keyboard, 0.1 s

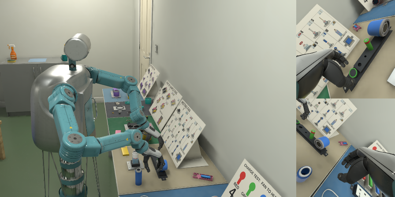R 39 787 1193, 0 100 0, 96 0 26, 28, tips 16 25 124, 24 68 125, 6 68 125. L 50 861 1538, -1 100 0, -100 -1 8, 50, tips 15 -14 125, 23 -80 126, 6 -80 125. Base. Camera 920, 1 34 94, 100 -2 0

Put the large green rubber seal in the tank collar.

L> f4
